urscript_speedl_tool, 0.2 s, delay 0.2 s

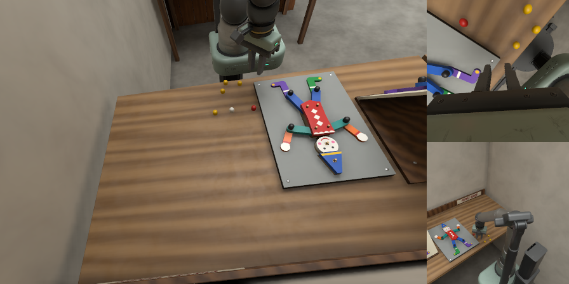R 99 436 527, 0 100 0, -70 0 71, 25. Camera 517, -8 86 51, 100 9 0

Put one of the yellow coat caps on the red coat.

speedl(in_tool([0.028, 0.046, 0.055, 0.00, 0.00, 0.00]), a=5)
rq_move(198)
